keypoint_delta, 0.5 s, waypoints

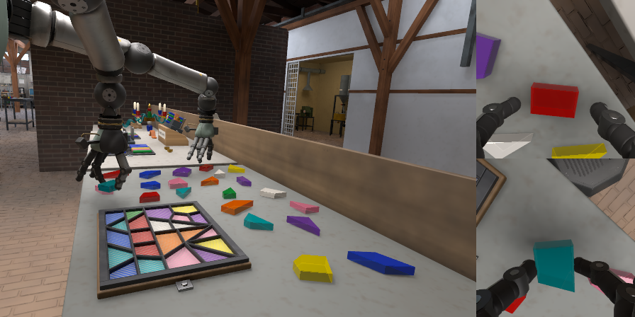R -335 238 799, -3 100 2, -93 -4 37, 33, tips 0 -27 145, 23 88 140, 0 24 146, -23 88 140. L -127 247 1255, 0 100 -5, 31 5 95, 72, tips 0 45 145, 23 -101 131, 0 -44 147, -23 -101 131. Base. Camera 298, 1 19 98, 100 -5 0

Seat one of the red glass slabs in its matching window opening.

R555483409489499511512500484t500510497i500491505m500485495r500491505 L500500499502500505499500497t500501500i500498498m500500500r500498498
